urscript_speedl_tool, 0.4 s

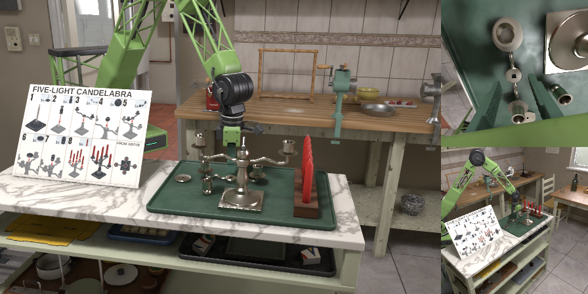R 38 459 1083, 0 100 0, -5 0 -100, 52. Base. Camera 511, 0 34 94, 100 -1 0

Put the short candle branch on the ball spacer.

speedl(in_tool([-0.002, 0.001, 0.091, 0.01, 0.00, -0.01]), a=5)
rq_move(128)
set_base([0.000, 0.000, 0.000])
